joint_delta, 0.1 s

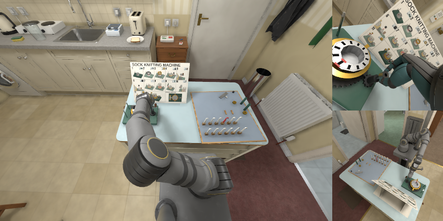R joints -96 48 -69 106 33 28 20, 462 268 119, 2 -8 -100, 100 0 2, 8, tips 13 24 104, 13 53 105, 6 37 53. Torso joints 535. Base. Camera 12 161 697, 59 1 -81, 2 -100 0

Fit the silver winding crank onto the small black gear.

R503503506503503493501492t502518494i503483493m500500500
